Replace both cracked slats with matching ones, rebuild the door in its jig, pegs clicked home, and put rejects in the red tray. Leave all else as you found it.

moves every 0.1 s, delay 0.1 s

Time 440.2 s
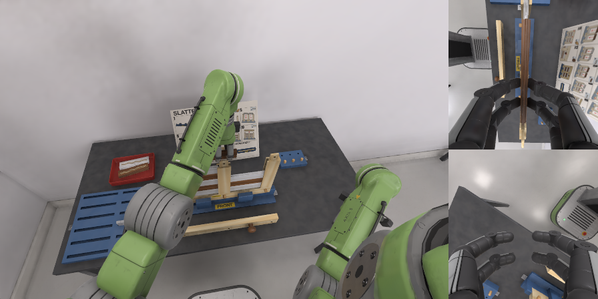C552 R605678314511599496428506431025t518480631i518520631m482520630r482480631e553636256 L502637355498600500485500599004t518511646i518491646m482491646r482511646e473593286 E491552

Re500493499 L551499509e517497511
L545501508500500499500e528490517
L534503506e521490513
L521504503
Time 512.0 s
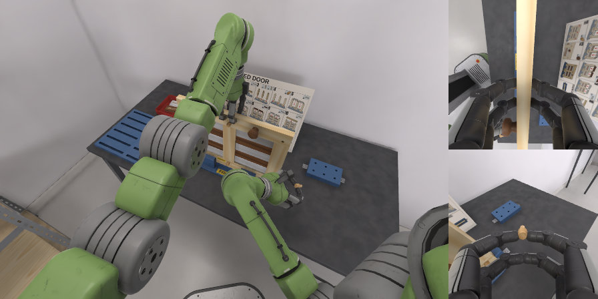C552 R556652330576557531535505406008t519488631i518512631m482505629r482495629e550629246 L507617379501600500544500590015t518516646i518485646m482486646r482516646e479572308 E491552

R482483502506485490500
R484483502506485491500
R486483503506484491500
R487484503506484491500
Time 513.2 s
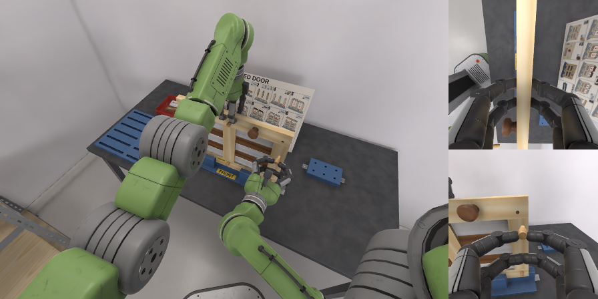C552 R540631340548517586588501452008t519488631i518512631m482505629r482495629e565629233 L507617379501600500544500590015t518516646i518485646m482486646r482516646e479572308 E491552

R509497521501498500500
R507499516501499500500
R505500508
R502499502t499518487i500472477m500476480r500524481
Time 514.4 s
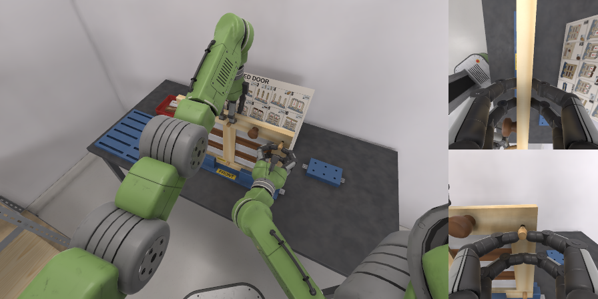C552 R544629352543514589590500456008t518488631i518512631m482505630r482495629e560631232 L507617379501600500544500590015t518516646i518485646m482486646r482516646e479572308 E491552

R505501511t501510494i500482488m500486490r500514491
R506500512t501512493i500480487m500484488r500516489
R505499510t500511494i500484491m500479485r500521486
R503498508t500512493i500482488m500477482r500523483
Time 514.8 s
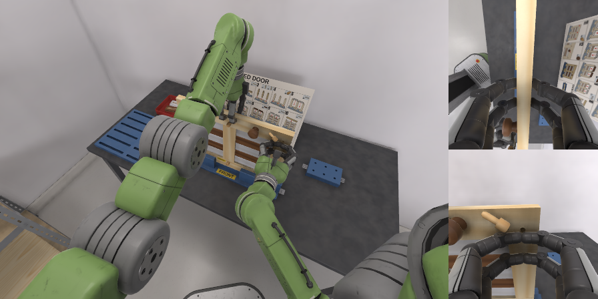C552 R547630356543514589590500456000t519492628i518504627m482505630r482495629e557632234 L507617379501600500544500590015t519516646i518485646m482486646r482517646e479572308 E491552

R503499507t500514491i500480485m500474479r500525480
R502499504t500515490i500477482m500472476r500528477
R501499502
R499499497
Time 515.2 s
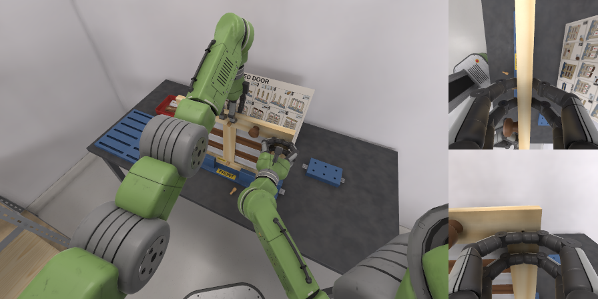C552 R548630359543514589590500456000t519494627i518504627m482505630r482495630e556632235 L507617379501600500544499590015t519517646i518486646m482487646r482518646e479572309 E491552

R496499492
R495499489500500500500t500516489i500476481r500528476
R494499488t500514490i500478483m500474479r500526479
R496499492t500516488i500476480m500472476r500528476
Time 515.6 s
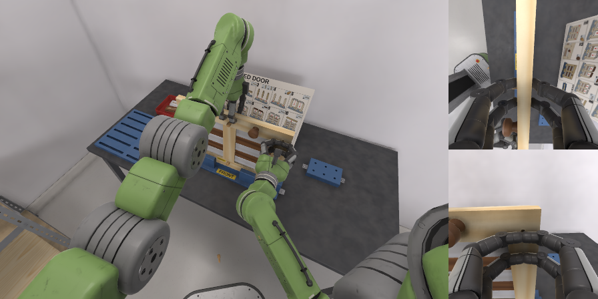C552 R547630356543514589590500456000t519494628i518504628m482505630r482495630e557632233 L507617379501600500544500590015t519517646i518486646m482486646r482517646e479572308 E491552

hold
hold
hold
hold
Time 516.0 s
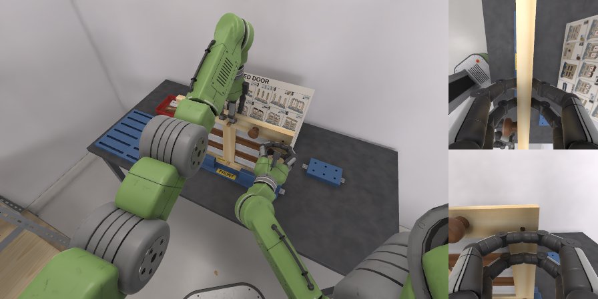C552 R546630355543514589590500457000t519494628i518504628m482505630r482495630e558631233 L507617379501600500544500590015t519517646i518486646m482486646r482517646e479572308 E491552

Rt500513490i500479483m500475479r500524480 L499498498
Rt500509493i500484488m500480485r500519485
Rt500505496i500490493m500486490r500514490
Rt499501499i500496497m500492495r500507495
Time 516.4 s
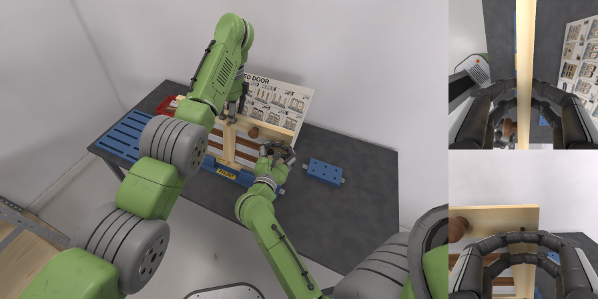C552 R546630355543514589590500456000t519494628i518504628m482505630r482495630e558631233 L507617379500600500544500590015t519517646i518486646m482486646r482517646e479572308 E491552

Rt499496501i500503501m500499499r500501499
Rr500501499
Rm500499498r500501499
Rt500503498i500496497m500494495r500506495
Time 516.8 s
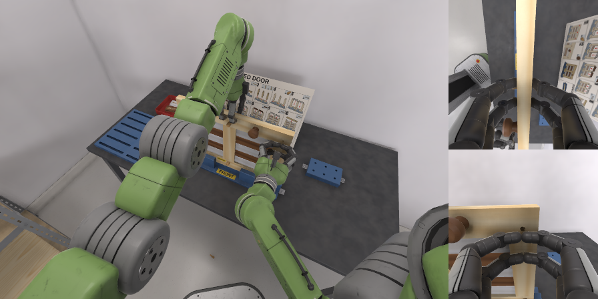C552 R546630355543514589590500456000t518490629i518506629m482506631r482494630e558631233 L507617379500600500544500590015t519517646i518486646m482486646r482517646e479572308 E491552

Rt500511493i500485489m500483486r500516487 Li500542470m500543470r500454469
Rt500518487i500477480m500476477r500524477
Rt500515490i500480484m500478480r500522481 L499499498t500474487i500536478m500536478r500461477
Rt501509494i500484489m500483486r500517487 Lt500490496i500515494m500515494r500483494
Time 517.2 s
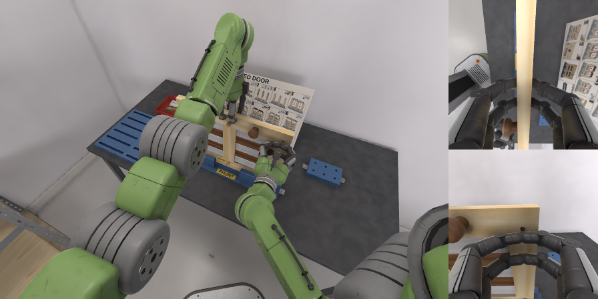C552 R546630355543514589590500456000t518493627i518504627m482505628r482495628e558631233 L507617379500600500544500590015t519517646i518486646m482486646r482517646e479572308 E491552

Rt501505497i500490494m500488492r500512492 Lt500501500i500500501m500500501r500500501
Rt500501499i500496497m500494496r500506496 Lt500501500i500499500m500499500r500501500
Rt500497501i500502501m500501500r500499500 Lt500502500i500499500r500502500
Rt500496502i500504502m500502501r500497501 Lt500501500i500499499m500499499r500501499
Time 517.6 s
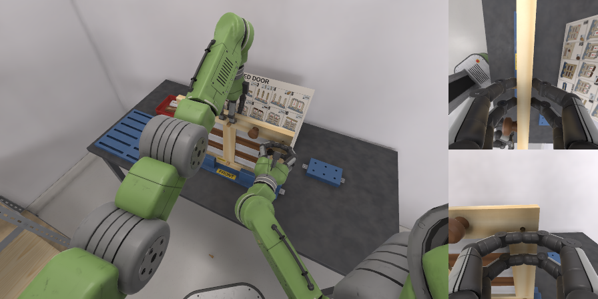C552 R546630355543514589590500456000t519493628i518504627m482506628r482495628e558631233 L507617379501600500544500590019t519519646i518484647m482484647r482519647e479572308 E491552

L499500499t500504499i500495499m500495499r500505499
Rt500501499i500498499m500497498r500502498 Lt500510500i500489500m500487500r500509500
Rt500501501i500500502m500503502r500497502 Lt500509500m500489500r500508500
Rt500502501i500499502m500503502 Lt500504500r500505500
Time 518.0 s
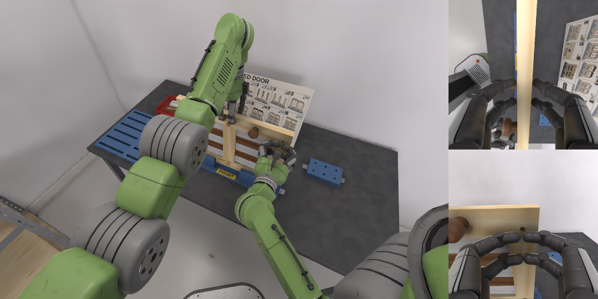C552 R546630355543514589590500456001t519490629i518507629m482507629r482492628e558631233 L507617379500600500544500590028t519524646i518479646m482479646r482523646e479572309 E491552

R499499498t500502502m500503502 L499498498t500500501m500498500
R496499491t500503501i500499501m500500501r500500501 L499491498
R491499483t500496500i500506500m500505500r500495500 L498482498
R484503473500501502500t500490501i500511500m500510500r500491500 L495474497
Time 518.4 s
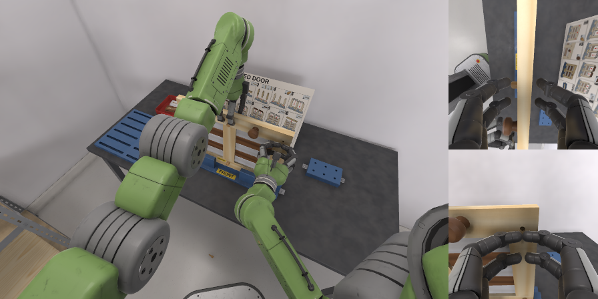C552 R546630353543514589590500457000t519492631i518507631m482510631r482490630e559631232 L507616379500600500544500590039t519528647i518472646m482472646r482528646e479571308 E491552

R480508468499502506500t500487500i500513499m500512500r500488500 L488471496501499500500
R479515475498503511500t500491500i500510500r500492500 L472480494502497500500
R481522486497504515500t500496499m500504500 L455492492502495499500
R482526494496506517500i500502500r500499500 L445500490502495499500
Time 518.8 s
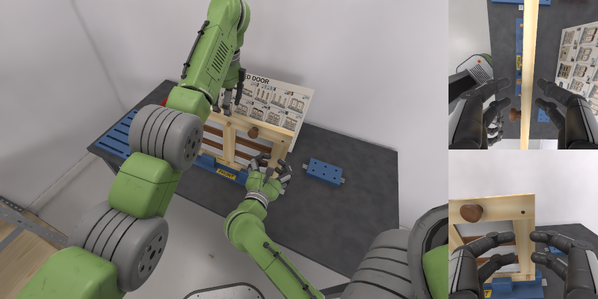C552 R538634343543519588589507455022t519480631i518518630m482520631r482480630e564630233 L501606378500600502543498590039t519528647i518472646m482472646r482528646e476566307 E491552

R482526496496506518500 L443500490502495500500
R483525496496506518500r500501500 L445501489502494500500
R485525495496506518500m500499500 L446502488501494500500
R485525494496506518500t500501500 L447506486501494500500
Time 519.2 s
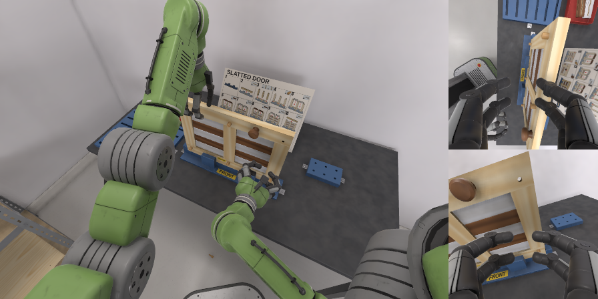C552 R532645341544534583580526447025t519479630i518520631m482521631r482479630e562632237 L479606374502600506535493593039t519528647i518472646m482472646r482528646e464572300 E491552

R484525494496506518500 L447509486500493501500
R483524494495506517500 L448513485499493501500
R483525493495507517500 L449517483498492500500
R482524492495507517500 L450519482498492500500
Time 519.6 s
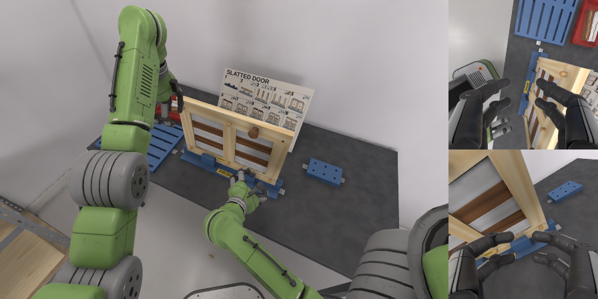C552 R525657339540550577566542438024t519480630i518520631m482520631r482480630e558634241 L457609369501600508526492596039t519528647i518472646m482472646r482528646e453577293 E491552

R482523492495507517500 L451519482498492501500
R482523491494508517500 L452519482498492501500
R481523490494509516500 L452520482498492500500
R481521489494509515500 L453519482498492500500
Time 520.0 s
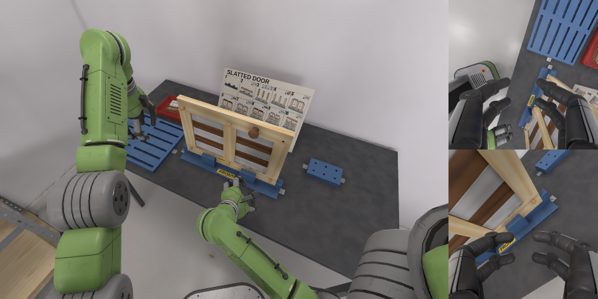C552 R517668335534565568547551428024t519480630i518520631m482520631r482480630e555636244 L436618362500600506514494599039t519528647i518472646m482472646r482528646e445583287 E491552

R480521487493509515500 L452519482498492500500
R479519486492510515500 L452519482498492501500
R479518485492511514500 L452519482499492501500
R479517483491511513500 L453519482499492501500
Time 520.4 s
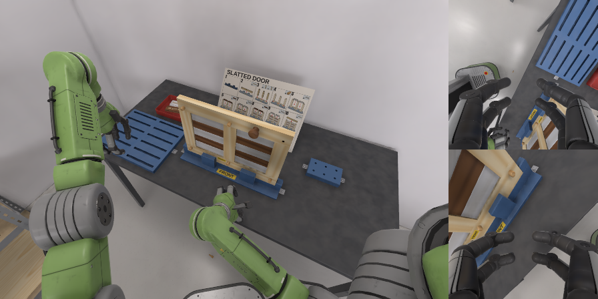C552 R508677330528577557525552418024t519480630i518520631m482520631r482480630e552637247 L416626354501600503503497600039t519528647i518472646m482472646r482528646e437589282 E491552

R478516482491511512500 L454519482498492500500
R478514482491512512500 L456517484499492500500
R478513481490513511500 L461515486499493501500
R478512480490513510500 L471511489499495501500
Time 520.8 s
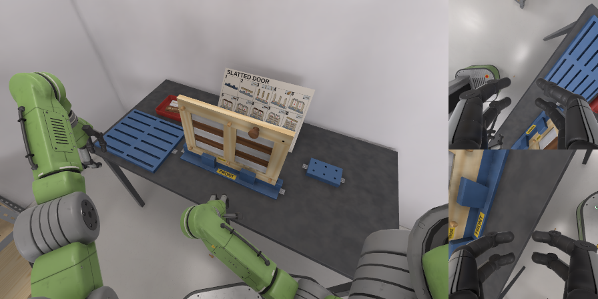C552 R499684322522588543501543410024t519480630i518520631m482520631r482480630e547638250 L396634347501600501491499600039t519528647i518472646m482472646r482528646e429593280 E491552

R478512480490512510500 L481507492499497501500
R478511479489512510500 L491503495
R478510479489513510500
R478510478489513510500
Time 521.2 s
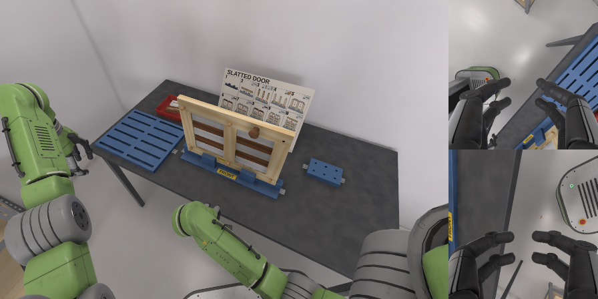C552 R489690313515596525479528407024t519480630i518520631m482520631r482480630e543638254 L387638344500600500486500599039t519528647i518472646m482472646r482528646e425595279 E491552

R479510478489513509500 L501499499
R480508480490512508500
R483506483491510507500 L501499499
R487505486493508506500
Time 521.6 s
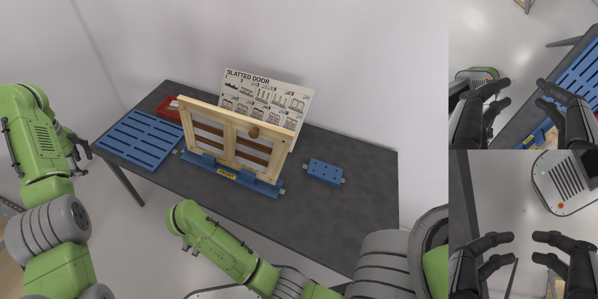C552 R479694304506599509458510410024t519480630i518520631m482520631r482480630e539639256 L387638344500600500486500599039t519528647i518472646m482472646r482528646e425595279 E491552

R490503489494506505500
R495502493
R499500497499501501500
hold
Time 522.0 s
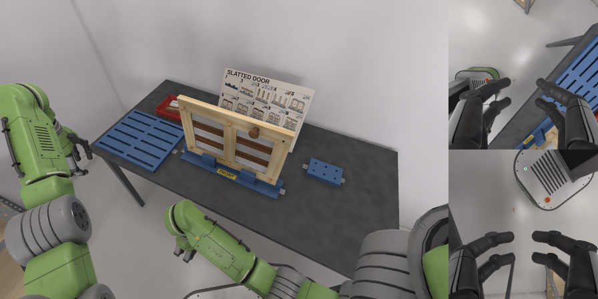C552 R474696299500600500450500413024t519480630i518520631m482520631r482480630e538640257 L387638344500600500486500599039t519528647i518472646m482472646r482528646e425595279 E491552

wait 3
L502499500
R502500500 L503499500
L503499500
R502500500
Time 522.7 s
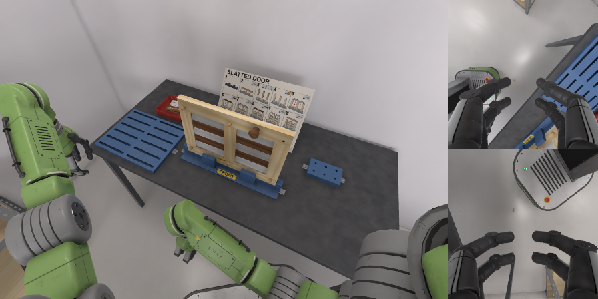C552 R475696299500600500450500413024t519480630i518520631m482520631r482480630e538640256 L387638344500600500486500599039t519528647i518472646m482472646r482528646e425595280 E491552

hold
hold
hold
R501501499 L501501499
R501505499e499504501 L501504499e500503500
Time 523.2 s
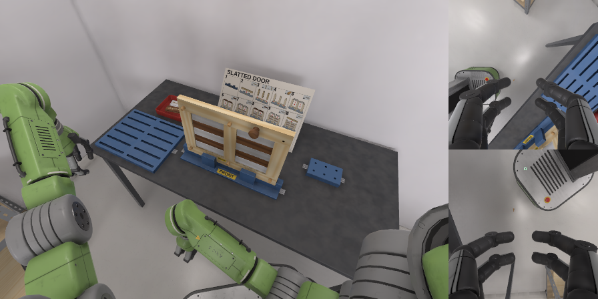C552 R475696299500600500450500413024t519480630i518520631m482520631r482480630e539640256 L387638344500600500486500599039t519528647i518472646m482472646r482528646e425595280 E491552

R501509500e499509501 L501508499e500508500
R501513500e499514501 L501512499e500513500
R501516499e500517500 L501516500e500517500
R501520499e500519500 L502520500e500520500
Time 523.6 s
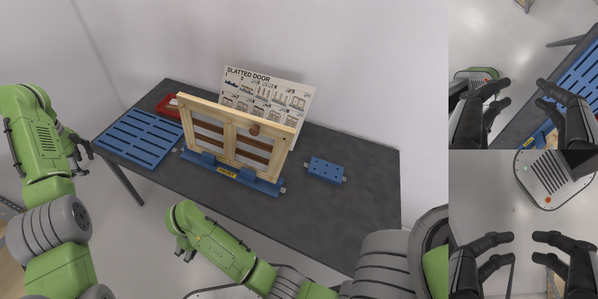C552 R475697300500600500450500413024t519480630i518520631m482520631r482480630e539639256 L387639344500600500486500599039t519528647i518472646m482472646r482528646e425594279 E491552

R500524499e500520500 L502523499e500522500
R500523500e499520501 L501522499e500522500
R501520500e500520501 L501519499e499520500
R501519500e500520500 L501519499e499520500
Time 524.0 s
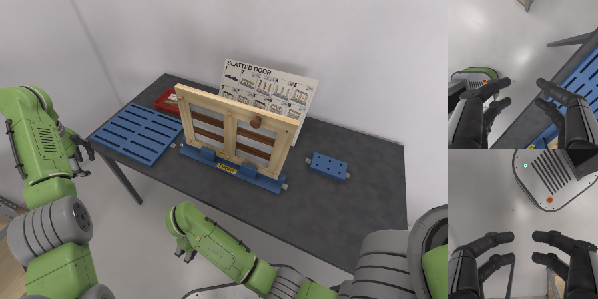C552 R475698299500600500450500413024t519480630i518520631m482520631r482480630e538639256 L387640344500600500486500599039t519528647i518472646m482472646r482528646e425595279 E491552

R501519499e500520500 L501518499e499520500
R501519499e500520500 L501518499e499520500
R501520499e500520500 L501519499e499521500
R501519499e500520500 L501520499e500520500
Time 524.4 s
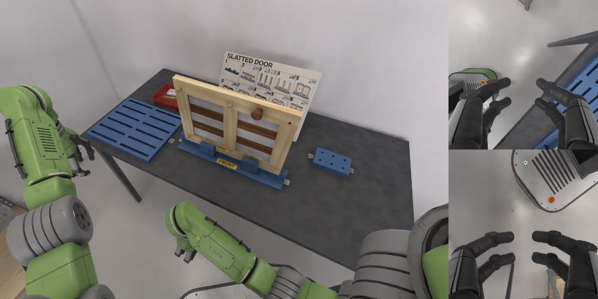C552 R475698299500600500450500413024t519480630i518520631m482520631r482480630e539639256 L387640344500600500486500599039t519528647i518472646m482472646r482528646e425594279 E491552

R501518500e500520501 L501519499e499519500
R501518500e499520501 L501517499e499519500
R501521499e500520501 L501519499e499521500
R500521499e500520500 L501520499e500521500
